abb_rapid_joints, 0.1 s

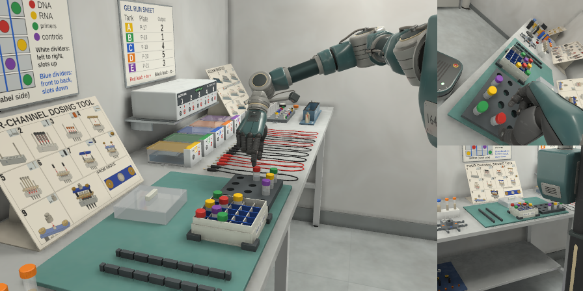R joints 58 94 -78 92 131 -64 -90, 379 -433 93, 0 0 -100, 30 96 0, 26, tips 15 18 124, 15 75 126, 6 43 74, -10 40 66, -21 39 60. Torso joints 695. Camera 420 603 439, 6 -96 -28, -100 -6 -2
MoveAbsJ [57.6,93.6,-77.7,92.3,130.9,-64.4,-90.2], vmax, fine, tool0;
g_MoveTo 26.3;
Set_thumb [15.2,18.1,124.2];
Set_index [15.3,75.4,125.8];
Set_middle [6.1,43.3,74.3];
Set_ring [-10.2,40.1,65.6];
Set_little [-21.5,39.1,59.7];
Set_torso [695.3];

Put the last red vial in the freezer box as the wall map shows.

MoveAbsJ [57.5,93.4,-77.9,92.0,130.9,-64.1,-90.4], vmax, fine, tool0;
g_MoveTo 21.3;
Set_thumb [15.2,22.1,124.2];
Set_index [15.3,70.4,124.8];
Set_middle [6.3,43.3,74.4];
Set_ring [-10.3,40.7,65.3];
Set_little [-20.7,39.4,59.0];
